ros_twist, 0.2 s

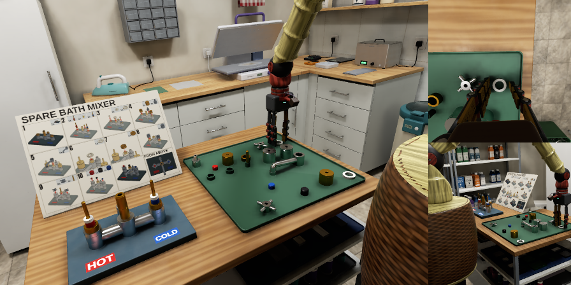R 686 -174 30, 0 0 -100, -8 -100 0, 48. Base. Camera -20 533 486, 78 -46 -42, -54 -84 -7

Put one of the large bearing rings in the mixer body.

twist: {linear: {x: -0.002, y: 0.000, z: -0.005}, angular: {x: 0.00, y: 0.00, z: 0.00}}
gripper: {position: 0.022}
cmd_vel: {linear: {x: 0.000, y: 0.000}, angular: {z: 0.00}}
